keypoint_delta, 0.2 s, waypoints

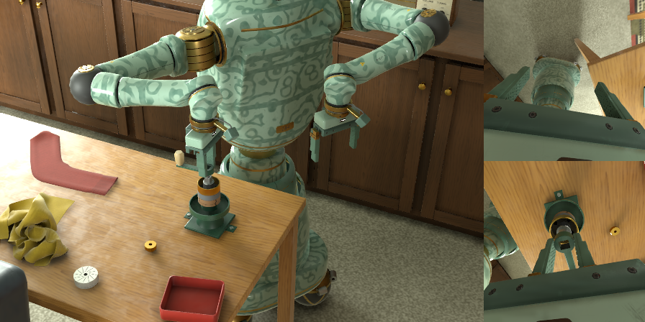R -95 1091 1477, 1 100 -1, -44 0 -90, 31. L 232 1129 1603, 0 100 1, -87 0 -49, 110. Camera 1268, -1 59 81, 100 1 0

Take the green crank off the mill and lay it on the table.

R474480500495501489505501510 L500500500
